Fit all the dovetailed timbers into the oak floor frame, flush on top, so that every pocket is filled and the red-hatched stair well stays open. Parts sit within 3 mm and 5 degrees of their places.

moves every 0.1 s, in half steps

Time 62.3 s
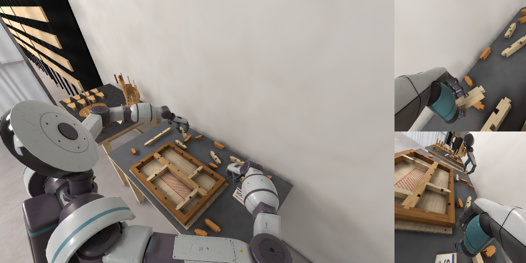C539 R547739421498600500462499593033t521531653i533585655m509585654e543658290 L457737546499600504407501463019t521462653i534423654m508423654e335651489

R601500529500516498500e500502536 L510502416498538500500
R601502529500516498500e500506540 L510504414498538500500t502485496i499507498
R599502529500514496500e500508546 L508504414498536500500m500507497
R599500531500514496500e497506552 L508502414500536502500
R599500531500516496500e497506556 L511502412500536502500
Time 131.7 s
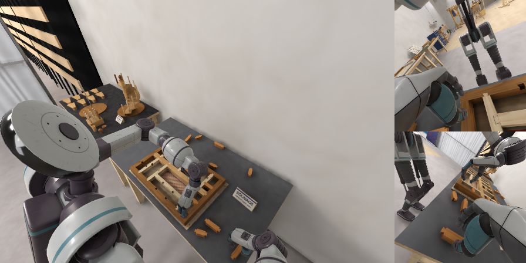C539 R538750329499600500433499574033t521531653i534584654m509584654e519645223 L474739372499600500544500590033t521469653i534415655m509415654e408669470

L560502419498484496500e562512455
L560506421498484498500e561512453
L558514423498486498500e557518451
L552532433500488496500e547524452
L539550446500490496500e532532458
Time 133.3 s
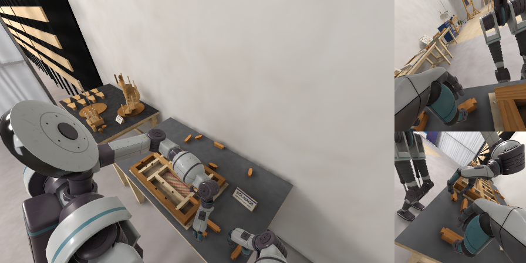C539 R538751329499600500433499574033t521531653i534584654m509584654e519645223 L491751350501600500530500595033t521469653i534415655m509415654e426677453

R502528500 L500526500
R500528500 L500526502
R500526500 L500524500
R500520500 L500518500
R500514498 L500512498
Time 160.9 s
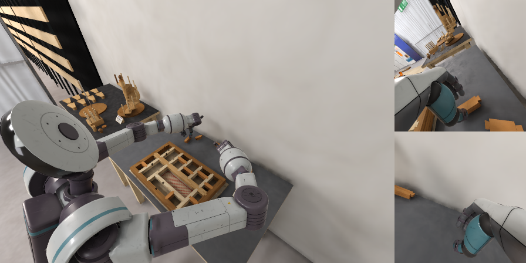C539 R555739456500600501587500550032t521532653i534585654m509585654e539653330 L464750548500600500586500448034t522469653i534415655m510415654e390677476

R536500494500536498500e493498524
R536500494498538500500e491502528
R537504490498538500500e491508528
R536498492498538498500e491504528
R534500492498538498500e488506529
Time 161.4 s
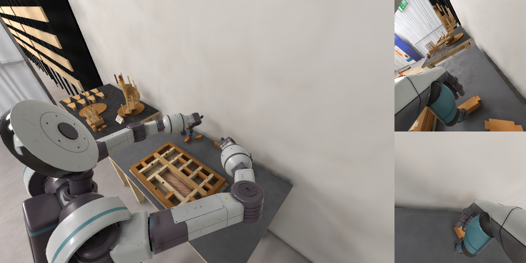C539 R565739453500600501599500516032t521532653i534585654m509585654e537654336 L464750548500600500586500448034t522469653i534415655m510415654e390677476

R534502492498536500500e488508529
R536500494500536500500e486506531
R536502492500538498500e486508533
R536502492498538498500e484508535
R536512492498536500500e482514537
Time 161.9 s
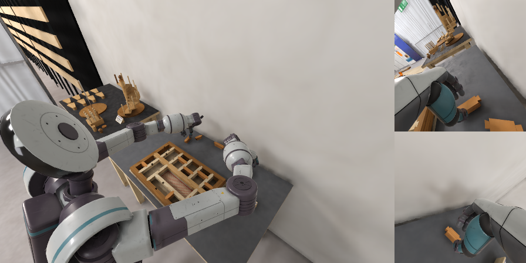C539 R574739451500600501599500484032t521532653i534585654m509585654e533656344 L464750548500600500586500448034t522469653i534415655m510415654e390677476

R534530494500532500500e478522539
R526548493500528498500e476532539
R514550497498516498500e480530529
R506540500498506498500
R500520500
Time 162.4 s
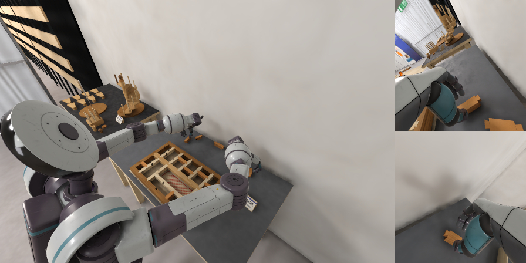C539 R581750450500600500592500461032t521532653i534585654m509585654e528663352 L464751548500600500586500448034t522469653i534415655m510415654e390677476

hold
hold
R500500500
hold
hold
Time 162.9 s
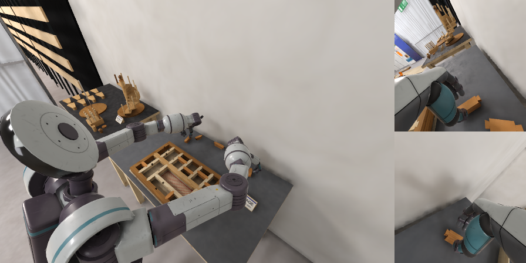C539 R581750449501600500592499461032t521532653i534585654m509585654e528664352 L464750548500600500586500448034t522469653i534415655m510415654e390677476

R500510498 L500510500500496500500
R500520496 L500520498500494500500
R500528496 L500528498500496500500
R500528498 L500528502500498500500
R500526500 L502524502
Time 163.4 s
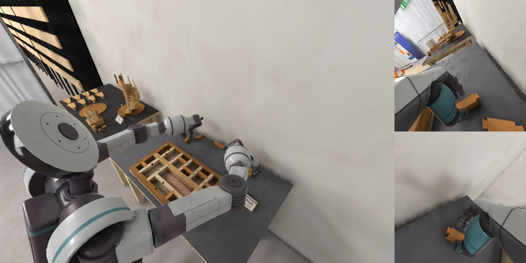C539 R581756449501600500592499461032t521532653i534585654m509585654e527666353 L464756548500600499587500451034t522469653i534415655m510415654e393680474

R500520502 L502518500
R500512500 L500512500
R500508498 L498508500
hold
R500502500 L500502500
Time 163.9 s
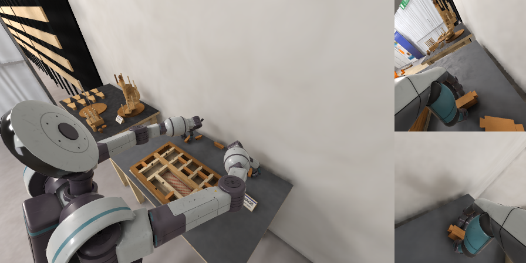C539 R581759449501600500592499461032t521532653i534585654m509585654e526669353 L464759548500600499587500451034t522469653i534415655m510415654e394681473

hold
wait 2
Rt500501500i499499500m500499500 Lt500499500i499502500m500501500
Rt500504500i499496500m500495500 Lt500495500i499506500m500505500
Ri500492500 Lt500492500m500508500
Rt500504500i500496500m500495500 Lt499496500i500506499m500504500
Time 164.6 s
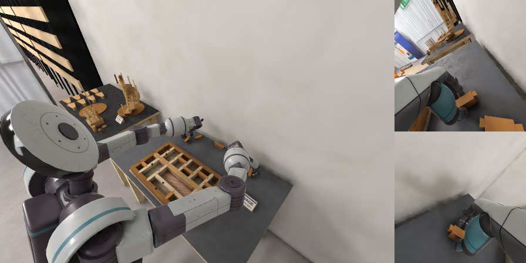C539 R581759449501600500592499461027t521534653i533582654m509582654e526669353 L464759548500600500587500451027t522466653i533419655m510418654e394681473

Rt500503500i500496500m500495500 Lt499497500i500505500m500505500
Rt500503500i500496500 Lt500497499i500502499m499502499
Rt501506498i500497499m500497498 Lt501488497i499505499m499505498
Rt502516496i499494498m499494497 Lt502479493i499509497m499508496
Rt502521493i498492497m499492496 Lt502479493m499509496
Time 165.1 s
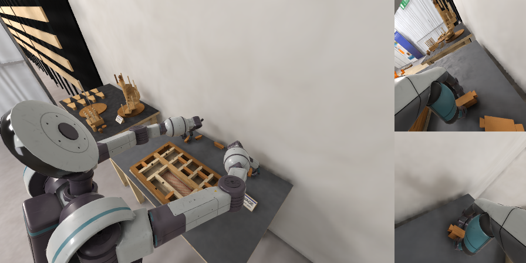C539 R581759449501600500592499461020t521537653i534577654m509577654e526669353 L464759548500600499587500451019t522462652i533423655m509422654e394681473

Ri498491497 Lt502480494i499511497m499510497
Rt502520494i499489497m499490496 Lm500510496
hold
Lt502481494
Lt502482495i498510497m499509497
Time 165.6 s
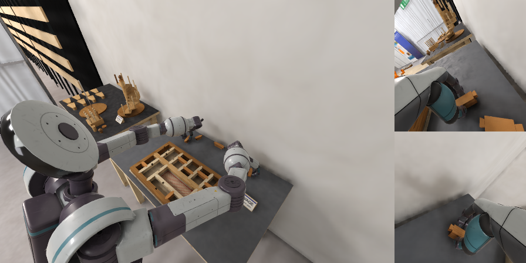C539 R581759449501600500592499461018t521538652i534577654m509577654e526669353 L464759548500600500587500451019t522462652i534423655m510422654e394681473

Rt502519495i498490497m500491497 Lt502483495i498509497
R500498500t501518495 L500498500t502484495m499508497
R500494500 L500494500
R500482500t501517495i499491497m499492497 L500482500t502484496i499508497
R500466500t501516495e508476494 L500466500
